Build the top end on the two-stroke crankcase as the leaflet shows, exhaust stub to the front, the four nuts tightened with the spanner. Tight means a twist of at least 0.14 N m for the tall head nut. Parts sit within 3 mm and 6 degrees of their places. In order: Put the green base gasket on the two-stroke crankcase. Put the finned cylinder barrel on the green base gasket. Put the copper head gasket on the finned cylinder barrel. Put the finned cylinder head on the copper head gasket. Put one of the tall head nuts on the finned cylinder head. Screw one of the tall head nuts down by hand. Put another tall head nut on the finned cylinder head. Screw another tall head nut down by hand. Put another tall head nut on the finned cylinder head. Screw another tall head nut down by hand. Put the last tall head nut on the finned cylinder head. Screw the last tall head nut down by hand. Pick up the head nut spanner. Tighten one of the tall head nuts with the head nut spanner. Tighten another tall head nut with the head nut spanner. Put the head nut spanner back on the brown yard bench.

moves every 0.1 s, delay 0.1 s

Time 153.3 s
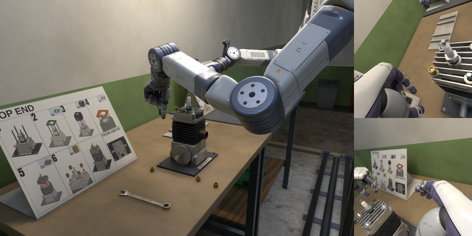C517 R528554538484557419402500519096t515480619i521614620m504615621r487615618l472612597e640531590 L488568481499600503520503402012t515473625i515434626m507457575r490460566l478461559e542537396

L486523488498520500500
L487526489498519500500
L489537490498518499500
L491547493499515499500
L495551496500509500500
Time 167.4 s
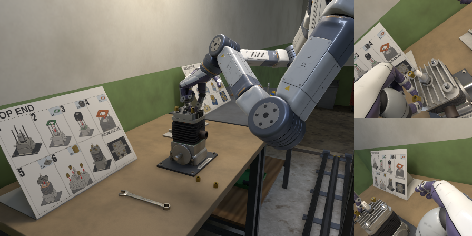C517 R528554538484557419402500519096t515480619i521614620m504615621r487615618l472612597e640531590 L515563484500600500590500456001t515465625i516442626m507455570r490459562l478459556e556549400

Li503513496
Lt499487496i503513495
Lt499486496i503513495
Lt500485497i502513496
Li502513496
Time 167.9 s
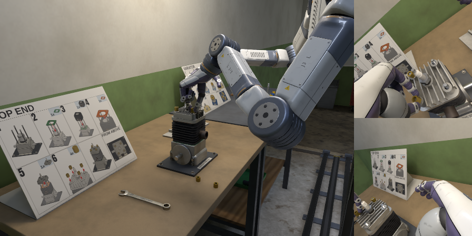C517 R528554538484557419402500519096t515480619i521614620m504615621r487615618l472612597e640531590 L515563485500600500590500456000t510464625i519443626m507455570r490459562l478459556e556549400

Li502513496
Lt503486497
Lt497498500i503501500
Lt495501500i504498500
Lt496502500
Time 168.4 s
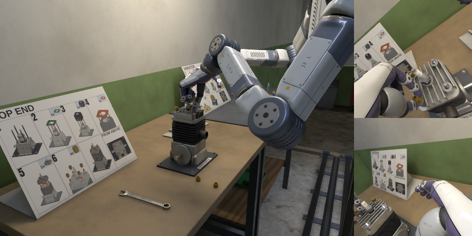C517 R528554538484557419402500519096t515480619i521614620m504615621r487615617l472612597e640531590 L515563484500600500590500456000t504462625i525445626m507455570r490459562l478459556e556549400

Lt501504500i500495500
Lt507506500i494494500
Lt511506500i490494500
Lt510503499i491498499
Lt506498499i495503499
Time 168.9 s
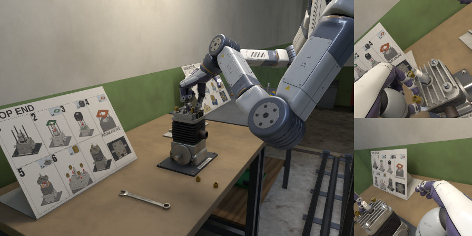C517 R528554538484557419402500519096t515480619i521614620m504615621r487615618l472612597e640531590 L515563484500600500590500456006t513468625i518438626m507455570r490459562l478459556e556549400

Lt503491498i499510498
Lt501487497i501513497
Lt498487497i502513497
hold
Li503513496
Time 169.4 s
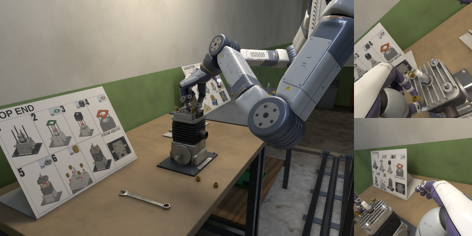C517 R528554538484557419402500519096t515480619i521614620m504615621r487615617l472612597e640531590 L515563484500600500590500456001t513465625i516442626m507455570r490459562l478459556e556549400

Lt500487497
Lt500486496i503513495
Lt501485497i503513496
Lt501485497
hold
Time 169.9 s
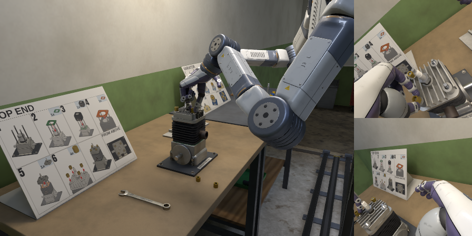C517 R528554538484557419402500519096t515480619i521614620m504615621r487615618l472612597e640531590 L515563484500600500590500456000t509463625i521444626m507455570r490459562l478459556e556549400

Lt503486497i500513496
L499501500t497498499i502502499
Lt495500499i504500499
Lt495501500i504498500
Lt499503500i502496500
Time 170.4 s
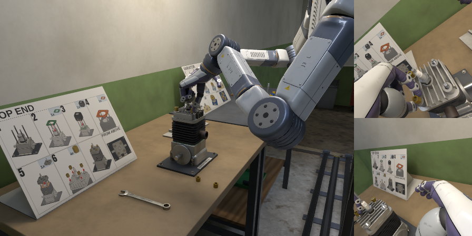C517 R528554538484557419402500519096t515480619i521614620m504615621r487615617l472612597e640531590 L515563484500600500590500456000t503462624i526445625m507455570r490459562l478459556e556549400

Lt505505500i497494500
Lt510506500i491494500
Lt511505500i489496500
Lt508501500i493500500
Lt505493499i498507499
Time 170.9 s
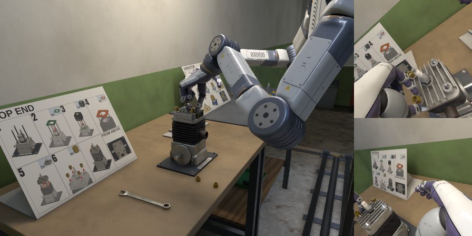C517 R528554538484557419402500519096t515480619i521614620m504615621r487615618l472612597e640531590 L515563484500600500590500456007t514468625i516438626m507455570r490459562l478459556e556549400

Lt502487497i501513497
Lt501486497i502514497
Lt498487496i502513496
hold
Lt498487496i503513495
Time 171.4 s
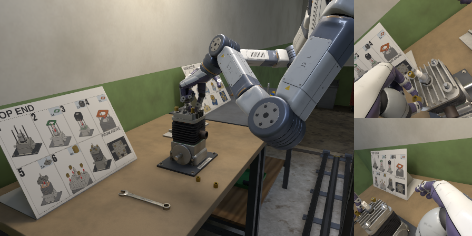C517 R528554538484557419402500519096t515480619i521614620m504615621r487615618l472612597e640531590 L515563484500600500590500456001t514465625i516442626m507455570r490459562l478459556e556549400

Lt499486496
Li504512496
Lt501485497i503512496
Li502513496
Lt503485497
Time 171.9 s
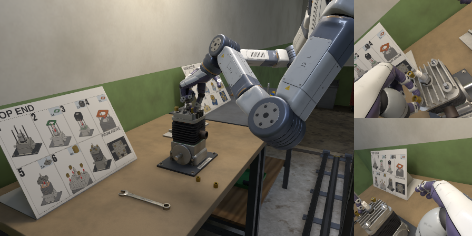C517 R528554538484557419402500519096t515480619i521614620m504615621r487615618l472612597e640531590 L515563484500600500590500456000t509463625i522444626m507455570r490459562l478459556e556549400

Li499512496
Lt496499500i502500500
Lt494501500i504498500
Lt497502500i503497500
Lt502505500i499495500
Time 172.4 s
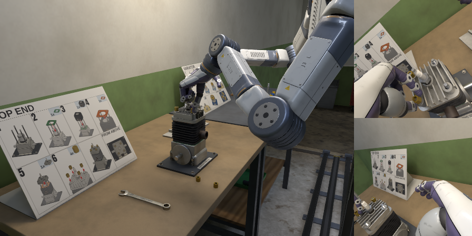C517 R528554538484557419402500519096t515480619i521614620m504615621r487615617l472612597e640531590 L515563484500600500590500456000t503463625i527444626m507455570r490459562l478459556e556549400

Lt508506500i493494500
Lt511506500i489494500
Lt509502500i491498500
Lt506496499i496504499
Lt503489498i501511498
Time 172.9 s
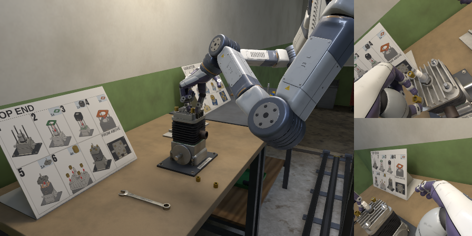C517 R528554538484557419402500519096t515480619i521614620m504615621r487615618l472612597e640531590 L515563484500600500590500456005t515468625i516439626m507455570r490459562l478459556e556549400

Lt502486497i502514497
Lt499487497i502513497
Lt498487496i502512496
Li502512495
L500501500t499487496i503513495
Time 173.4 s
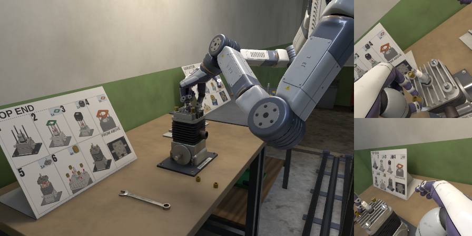C517 R528554538484557419402500519096t515480619i521614620m504615621r487615618l472612597e640531590 L515563484500600500590500456001t513465625i517442626m507455570r490459562l478459556e556549400

Lt500486496
Lt500485497i503512496
Li502513496
Lt502485497
Li500513496
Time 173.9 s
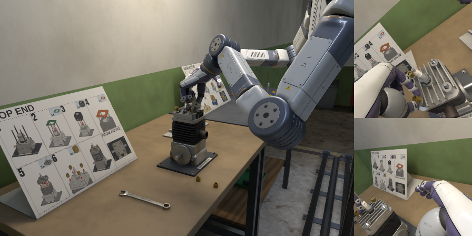C517 R528554538484557419402500519096t515480619i521614620m504615621r487615618l472612597e640531590 L515563484500600500590500456000t508462625i522445626m507455570r490459562l478459556e556549400

Lt497498500i502501500
Lt496500500i504499500
Lt496502500i504497500
Lt500504500i500496500
Lt506506500i495494500
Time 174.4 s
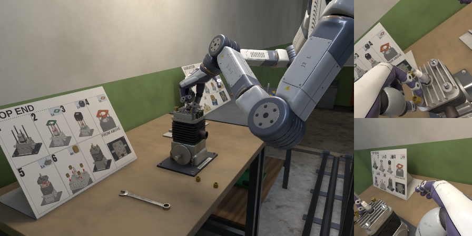C517 R528554538484557419402500519096t515480619i521614620m504615621r487615618l472612597e640531590 L515563484500600500590500456000t503463625i527443626m507455570r490459562l478459556e556549400

Lt510506500i490494500
Lt511505500i490496500
Lt507499499i494501499
Lt504492498i499508498
Lt502486497i502514497
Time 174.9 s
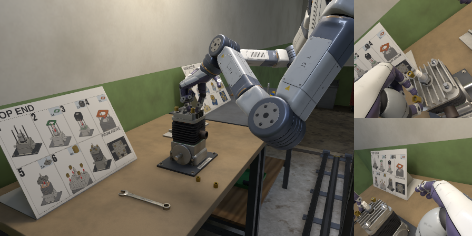C517 R528554538484557419402500519096t515480619i521614620m504615621r487615618l472612597e640531590 L515563484500600500590500456004t515467624i516440625m507455570r490459562l478459556e556549400

Lt498487497i502513497
hold
Lt498488497i502512496
Lt499487497
Li503513496
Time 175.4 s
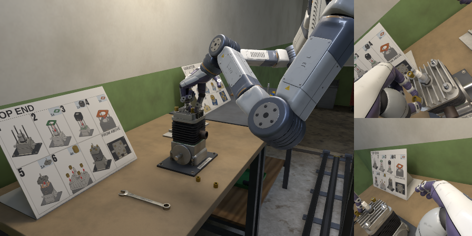C517 R528554538484557419402500519096t515480619i521614620m504615621r487615617l472612597e640531590 L515563485500600500590500456001t512465625i517442626m507455570r490459562l478459556e556549400

Lt500486496i503513496
Lt500485497i503513496
Li502513496
Lt502485497i501513496
Lt497497499i502502499
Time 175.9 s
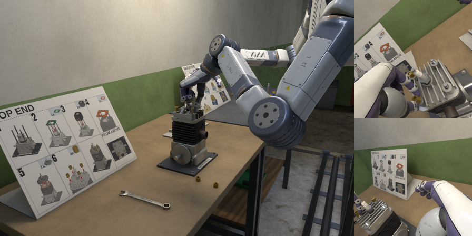C517 R528554538484557419402500519096t515480619i521614620m504615621r487615618l472612597e640531590 L515563484500600500590500456000t507462625i523445626m507455570r490459562l478459556e556549400

Lt496499499i503500499
Lt495501500i504498500
Lt498503500i502497500
Lt504505500i498494500
Lt509506500i492494500
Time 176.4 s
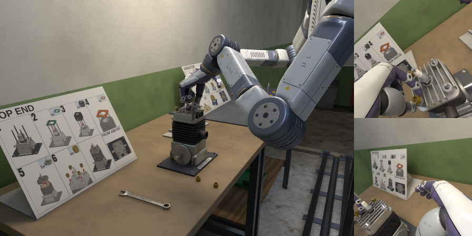C517 R528554538484557419402500519096t515480619i521614620m504615621r487615618l472612597e640531590 L515563484500600500590500456000t504464625i526442625m507455570r490459562l478459556e556549400

Lt512505500i490495500
Lt509502500i492499500
Lt505495499i497506499
Lt502488497i500512497
Lt501486497i502514497
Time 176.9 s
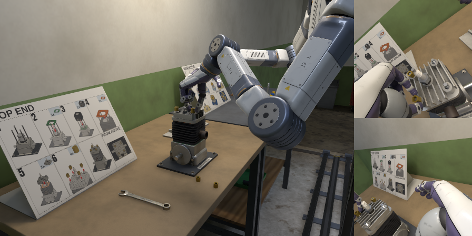C517 R528554538484557419402500519096t515480619i521614620m504615621r487615617l472612597e640531590 L515563484500600500590500456002t516466625i516441625m507455570r490459562l478459556e556549400

Lt498487497
Li502512496
Lt498487496i503513495
hold
Lt499486496i503513496
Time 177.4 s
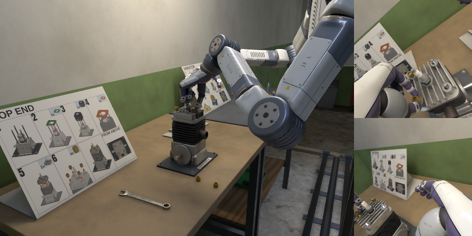C517 R528554538484557419402500519096t515480619i521614620m504615621r487615618l472612597e640531590 L515563485500600500590500456001t512465625i518443625m507455571r490459562l478459556e556549400

Lt501485496i503512496
Lt501485497i502513496
Lt502485497i501513496
hold
Lt497498500i503501500
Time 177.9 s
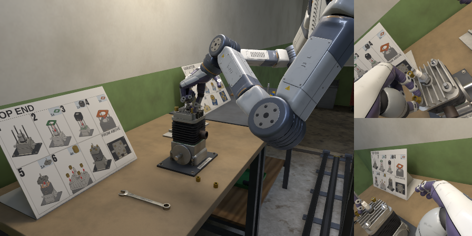C517 R528554538484557419402500519096t515480619i521614620m504615621r487615617l472612597e640531590 L515563484500600500590500456000t507462625i523445626m507455571r490459562l478459556e556549400

Lt495500500i505498500
Lt496502500
Lt501504500i500495500
Lt507506500i494494500
Lt511506500i489494500
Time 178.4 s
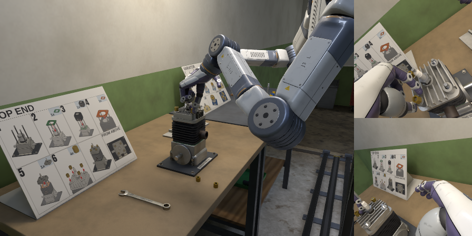C517 R528554538484557419402500519096t515480619i521614620m504615621r487615618l472612597e640531590 L515563484500600500590500456002t506465625i525441626m507455571r490459562l478459556e556549400

Lt510503499i490497499
Lt507498499i495503499
Lt503491498i500510498
Lt501486497i502514497
Lt498487497i502513497
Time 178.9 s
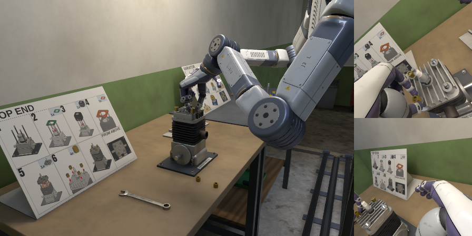C517 R528554538484557419402500519096t515480619i521614620m504615621r487615618l472612597e640531590 L515563484500600500590500456002t516466624i516441625m507455571r490459562l478459556e556549400

hold
Lt498487497
Lt499487496i503513495
Lt499486496
Lt500486496
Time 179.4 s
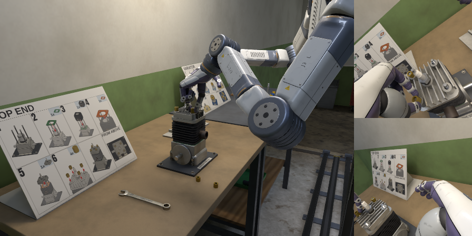C517 R528554538484557419402500519096t515480619i521614620m504615621r487615618l472612597e640531590 L515563485500600500590500456000t511465625i519443626m507455571r490459562l478459556e556549400

Lt501485497i502513496
hold
Lt503485497
L499501500t497497500i502501500
Lt496500500i504499500
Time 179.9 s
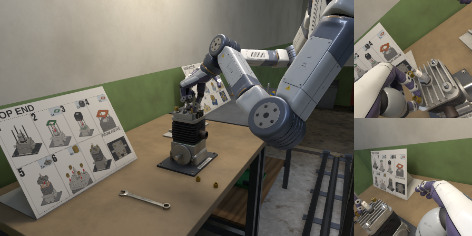C517 R528554538484557419402500519096t515480619i521614620m504615621r487615617l472612597e640531590 L515563484500600500590500456000t506462625i523445626m507455571r490459562l478459556e556549400

Lt496501500i505498500
Lt499503499i502497499
Lt504505500i496494500
Lt510506500i491494500
Lt511505500i489495500
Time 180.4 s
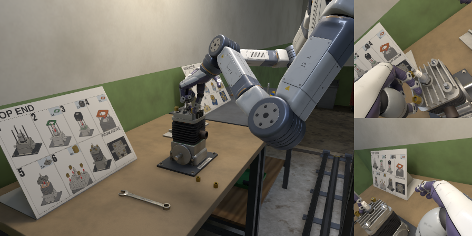C517 R528554538484557419402500519096t515480619i521614620m504615621r487615618l472612597e640531590 L515563484500600500590500456004t508466625i522439626m507455571r490459562l478459556e556549400

Lt508500499i493501499
Lt504493498i498507498
Lt502487497i501513497
Lt501486497i502513497
L500500500t498487497i502513497
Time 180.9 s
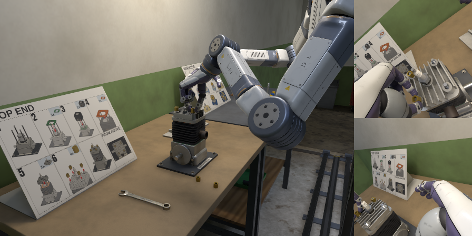C517 R528554538484557419402500519096t515480619i521614620m504615621r487615618l472612597e640531590 L515563484500600500590500456002t515465625i516442625m507455571r490459562l478459556e556549400

hold
Lt499487496i503512496
Lt499486496i503512496
Li503513496
Lt501485497i503513496
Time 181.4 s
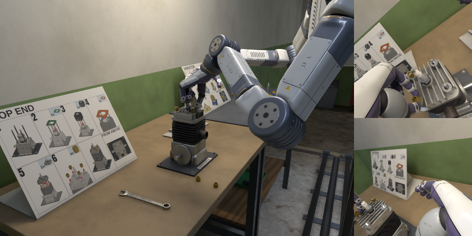C517 R528554538484557419402500519096t515480619i521614620m504615621r487615618l472612597e640531590 L515563485500600500590500456000t510464625i519443626m507455571r490459562l478459556e556549400

Lt502485497
hold
Lt504486497i499512496
Lt497499500i503500500
Lt495501500i505498500
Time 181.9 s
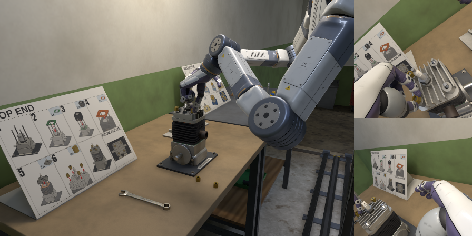C517 R528554538484557419402500519096t515480619i521614620m504615621r487615618l472612597e640531590 L515563484500600500590500456000t506462625i524446626m507455571r490459562l478459556e556549400

Lt497502500i503496500
Lt501504500i498494500
Lt507506500i492494500
Lt511506500i489495500
Lt510503500i492498500
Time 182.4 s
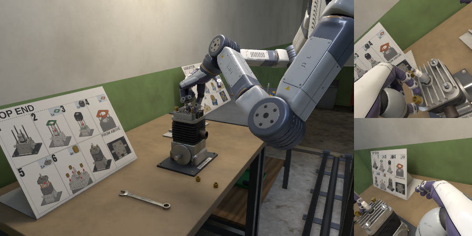C517 R528554538484557419402500519096t515480619i521614620m504615621r487615617l472612597e640531590 L515563484500600500590500456005t510468625i520438626m507455571r490459562l478459556e556549400

Lt506496499i496504499
Lt503489498i501511498
Lt501486497i502514497
Lt498487497i502513497
hold
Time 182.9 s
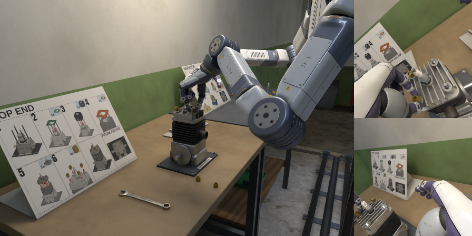C517 R528554538484557419402500519096t515480619i521614620m504615621r487615617l472612597e640531590 L515563484500600500590500456001t515465625i516442626m507455571r490459562l478459556e556549400

Lt498487496i502512496
Li503512495
Lt500486496
Lt500485497i503512496
Lt501485497i502512496
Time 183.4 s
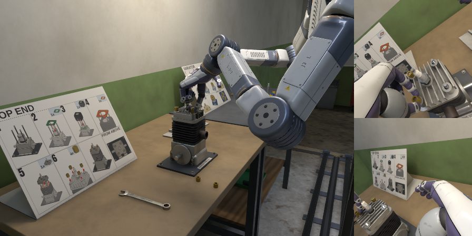C517 R528554538484557419402500519096t515480619i521614620m504615621r487615618l472612597e640531590 L515563484500600500590500456000t510464625i519443625m507455571r490459562l478459556e556549400

Lt502485497i502513496
hold
Lt497498500i503502500
Lt495500500i504499500
Lt496501500i504497500
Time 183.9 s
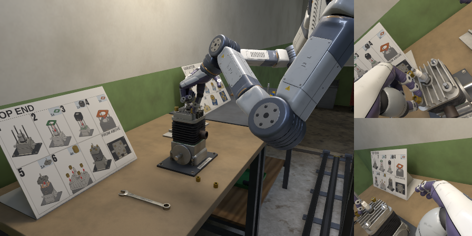C517 R528554538484557419402500519096t515480619i521614620m504615621r487615618l472612597e640531590 L515563484500600500590500456000t505462625i525445626m507455571r490459562l478459556e556549400

Lt500503500i500495500
Lt506506499i495494500
Lt510507500i490494500
Lt510505499i490496500
Lt507499499i494502499
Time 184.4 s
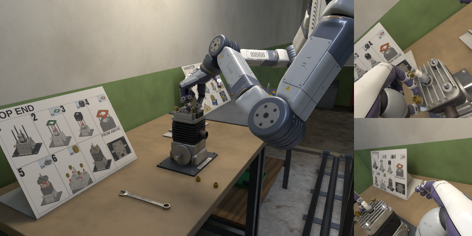C517 R528554538484557419402500519096t515480619i521614620m504615621r487615618l472612597e640531590 L515563484500600500590500456007t512469625i518438626m507455571r490459562l478459556e556549400

Lt504491498i499509498
Lt502486497i502514497
Lt499487497i502513497
hold
Lt498487497i502512496
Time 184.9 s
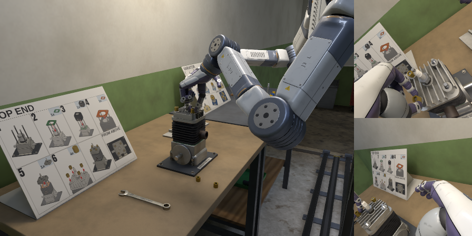C517 R528554538484557419402500519096t515480619i521614620m504615621r487615618l472612597e640531590 L515563484500600500590500456001t514465624i516442626m507455571r490459562l478459556e556549400

Li502512496
Lt500486497i503512496
Lt500486497i503513496
Lt501485497
Li501513496
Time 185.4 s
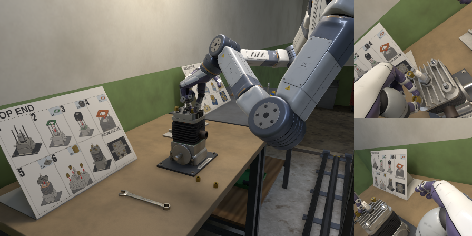C517 R528554538484557419402500519096t515480619i521614620m504615621r487615618l472612597e640531590 L515563484500600500590500456000t509464625i521444626m507455571r490459562l478459556e556549400

Lt503485497
Lt497497499i502502499
Lt496499499i504500499
Lt495501499i505498499
L500501500t498502500i502497500
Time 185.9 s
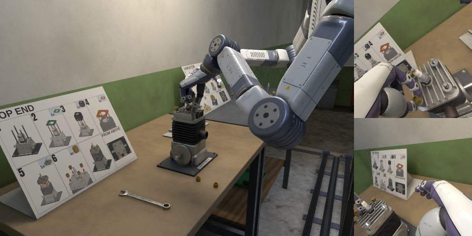C517 R528554538484557419402500519096t515480619i521614620m504615621r487615618l472612597e640531590 L515563484500600500590500457000t504462624i526445625m507455571r490459562l478459556e556549400

Lt503505500i497495500
Lt509506500i492494500
Lt512505500i490495500
Lt509502500i493499500
Lt505495499i497506499
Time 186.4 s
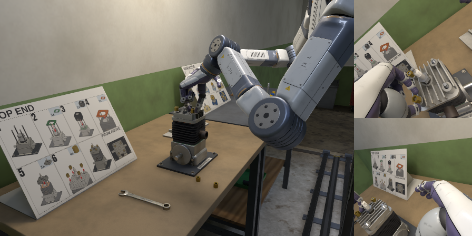C517 R528554538484557419402500519096t515480619i521614620m504615621r487615618l472612597e640531590 L515563484500600500590500456007t514468625i517437625m507455571r490459562l478459556e556549400

Lt502488498i500512498
Lt501486497i501514497
Lt498487497i502513497
hold
Lt498487496
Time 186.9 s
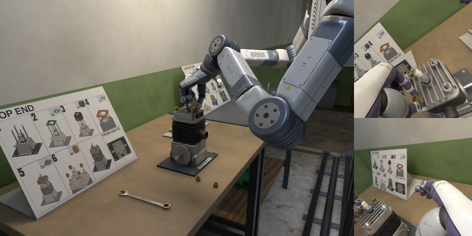C517 R528554538484557419402500519096t515480619i521614620m504615621r487615618l472612597e640531590 L515563484500600500590500456001t513465625i516442626m507455571r490459562l478459556e556549400

Lt499486496i503513495
Li504513495
Lt501485497i504513496
Lt501485497
Li501512496
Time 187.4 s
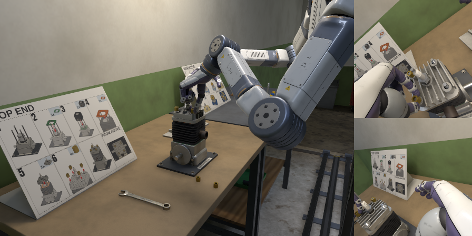C517 R528554538484557419402500519096t515480619i521614620m504615621r487615618l472612597e640531590 L515563484500600500590500456000t509463625i522444626m507455571r490459562l478459556e556549400

Lt503486497i499512496
Lt497498500i503501500
Lt495501500i504498500
Lt497502500i504497500
Lt501504500i500495500
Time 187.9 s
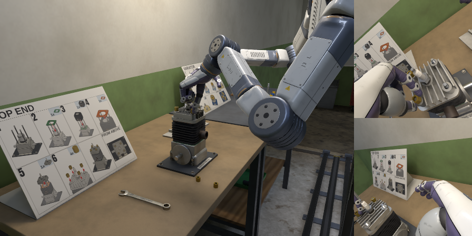C517 R528554538484557419402500519096t515480619i521614620m504615621r487615617l472612597e640531590 L515563484500600500590500457000t503462625i527444626m507455571r490459562l478459556e556549400

Lt507506500i494494500
Lt511506500i490495500
Lt511503499i491498499
Lt507498499i495503499
Lt503491498i499509498
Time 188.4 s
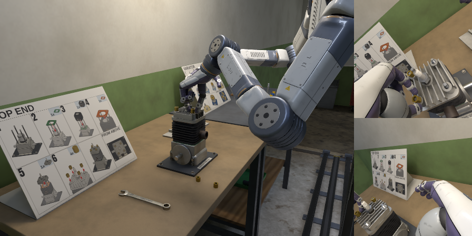C517 R528554538484557419402500519096t515480619i521614620m504615621r487615618l472612597e640531590 L515563484500600500590500456005t516468624i516439625m507455571r490459562l478459556e556549400

Lt501487497i501513497
Lt498487497i502513497
hold
Lt498487497
Li503513496
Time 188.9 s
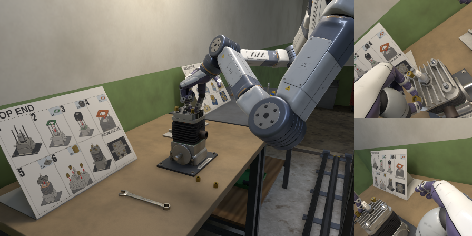C517 R528554538484557419402500519096t515480619i521614620m504615621r487615618l472612597e640531590 L515563485500600500590500456001t513465625i516442626m507455571r490459562l478459556e556549400

Lt499486496
Li503513495
Lt500485497i502513496
Li502513496
Lt502485497
